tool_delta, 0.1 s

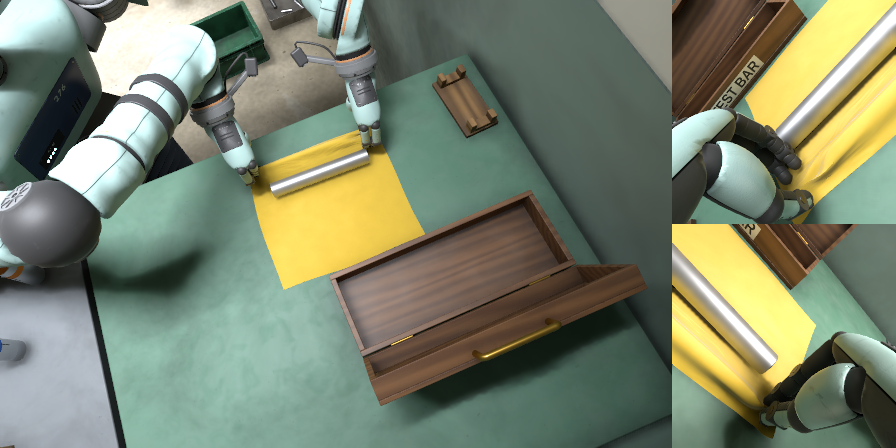R -203 673 329, 1 100 -2, 36 -2 -93, 0, tips 11 30 106, 16 40 105, 4 41 106. L -16 687 398, 2 100 -1, -36 2 93, 15, tips 12 -23 105, 20 -53 105, 5 -49 106. Base. Camera 700, -9 94 33, 100 10 0

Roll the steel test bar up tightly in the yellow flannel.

R500500500t503518494i500491496m500494497 L500496505500500500490t500496500i500505500m500506500 B500500500
